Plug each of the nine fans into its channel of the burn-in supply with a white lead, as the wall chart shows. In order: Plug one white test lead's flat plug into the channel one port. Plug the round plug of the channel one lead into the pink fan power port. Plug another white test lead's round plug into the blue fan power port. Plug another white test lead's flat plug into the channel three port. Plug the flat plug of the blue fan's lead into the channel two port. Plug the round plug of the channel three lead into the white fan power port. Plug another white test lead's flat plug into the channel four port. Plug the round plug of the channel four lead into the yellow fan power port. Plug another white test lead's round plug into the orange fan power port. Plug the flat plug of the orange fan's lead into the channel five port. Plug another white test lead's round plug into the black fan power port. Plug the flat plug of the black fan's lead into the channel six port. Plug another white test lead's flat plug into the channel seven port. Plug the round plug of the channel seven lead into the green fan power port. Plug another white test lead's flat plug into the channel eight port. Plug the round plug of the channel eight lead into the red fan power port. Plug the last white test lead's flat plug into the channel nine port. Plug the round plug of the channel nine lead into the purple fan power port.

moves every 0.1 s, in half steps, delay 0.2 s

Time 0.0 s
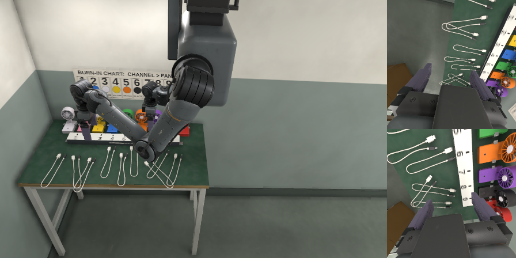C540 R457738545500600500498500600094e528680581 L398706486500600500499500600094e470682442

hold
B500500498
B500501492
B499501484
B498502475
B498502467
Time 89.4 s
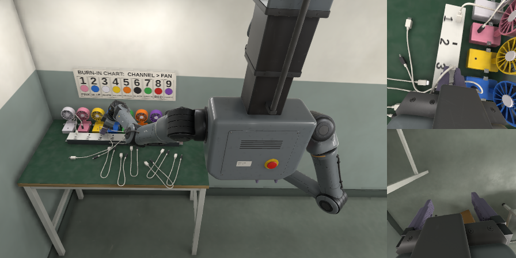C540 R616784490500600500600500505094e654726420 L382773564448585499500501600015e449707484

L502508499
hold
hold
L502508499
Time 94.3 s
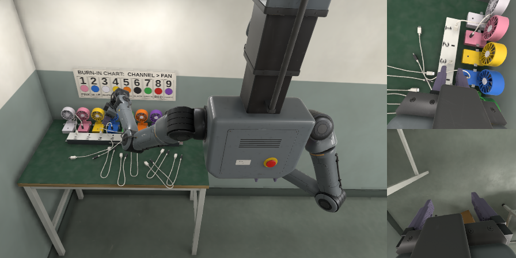C540 R615785492500600500600500505094e654727423 L388753563448585500500500600026e446710478

L508500487 B508501502
L507502485 B509502502
L507500485 B510502502
L507498485 B511502502
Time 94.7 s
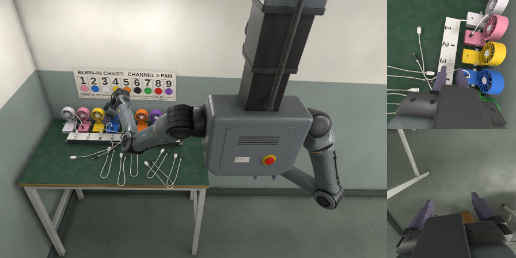C540 R614784495500600500600500505094e654727426 L388753564448585500500500600026e446712478

L509500484 B511502502
L511502482500502500500 B512502502
L510502480 B513502502
L510500480 B513502503
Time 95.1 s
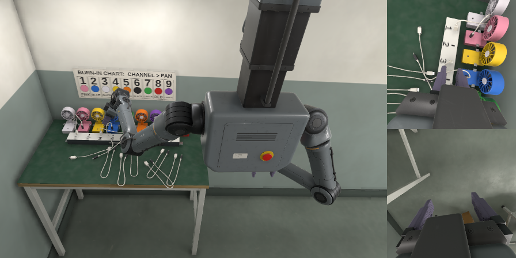C540 R612784501500600500600500506094e652727432 L388753564448585500500500600026e445715478

L508498480 B513502503
L509500478498502501500 B514502503
L511500477 B515502503
L512500479 B515503503
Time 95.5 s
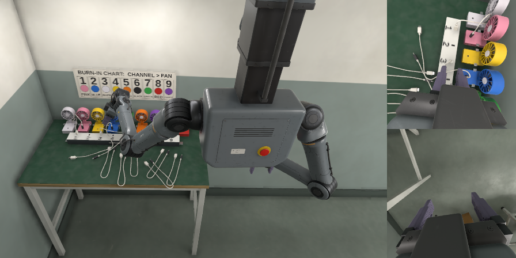C540 R611784507500600500600500507094e651727438 L388753563448585500500500600026e444718478

L512502477500500500500 B516503503
L511500475 B516503503
L512500477500502500500 B516502503
L513500475 B516502503
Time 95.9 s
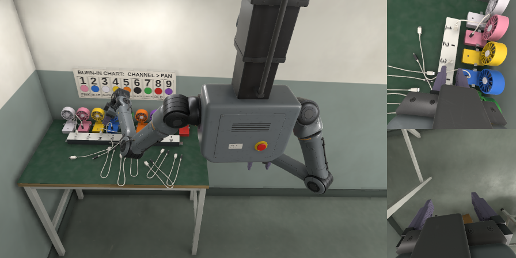C540 R608784514500600500600500508094e650727446 L388753563448585500500500600026e443720478

L515500474 B516503503
L513500475 B516503503
L511500476500502500500 B517503503
L511502476 B517503503
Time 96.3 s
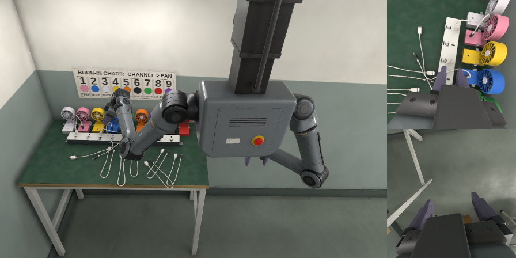C540 R606784522500600500600500509094e648727454 L388753564448585500500500600026e443722478

L513500475 B517503504
L513500473 B516503504
L511500474500502500500 B516503503
L512500476 B516502503
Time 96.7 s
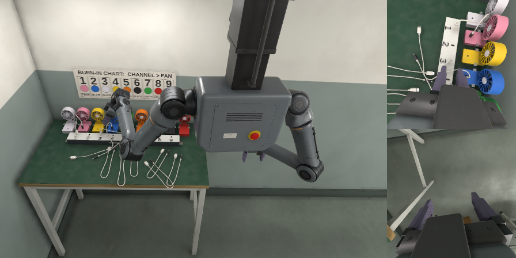C540 R604784530500600500600500510094e646727462 L388753564448585500500500600026e442724479

L512502478 B516502503
L512500478 B516503503
L512500478500502500500 B515503503
L510500476 B515502503
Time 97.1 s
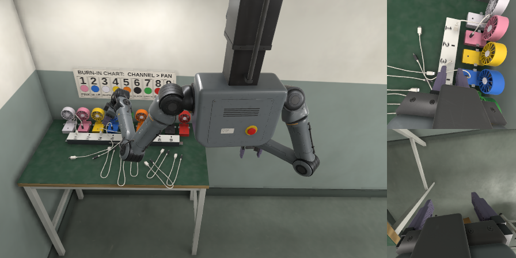C540 R601784537500600500599500511094e644727470 L388753563448585500500500600026e442726479

L512502476 B514502503
L511500480 B514502503
L509500481 B513502502
L509500481500502500500 B513502502
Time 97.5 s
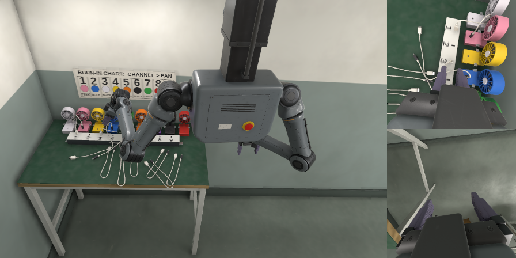C540 R599784545500600500599500512094e642727478 L388753563448585500500500600026e443727479

L509502481 B512502502
L510500483 B511502503
L508500483e513506488 B511502502
L506500484e514506490 B510502502
